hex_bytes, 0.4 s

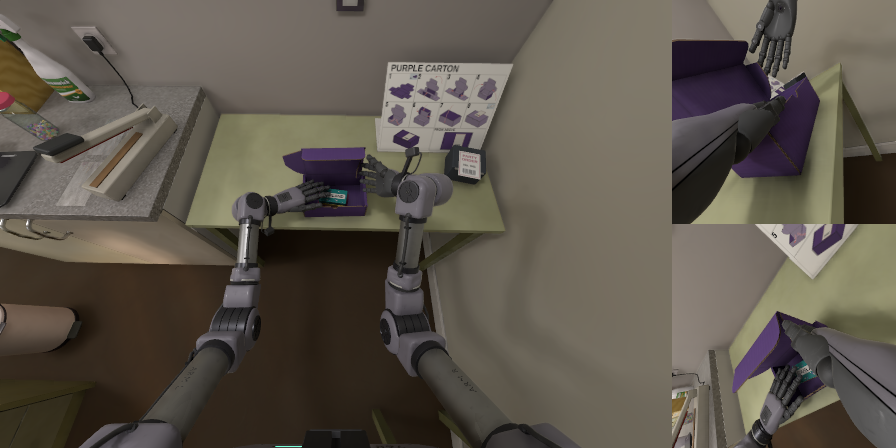R 42 514 382, -98 15 14, 20 69 70, 29, tips 56 104 74, 30 144 96, 5 152 103, -20 145 97, -44 122 86. L -98 717 377, 41 90 16, -77 43 -46, 30, tips 56 -103 74, 30 -144 97, 5 -153 102, -20 -144 97, -44 -123 85. Base. Head 0 66. Camera 1511, 0 91 41, 100 0 0

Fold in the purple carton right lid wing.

80581B770800800800B60800800800800800800800800800800800800800800800800800800800800800B267B37E77FF8008008008008008008008008007FD7DE7D3800800800800800
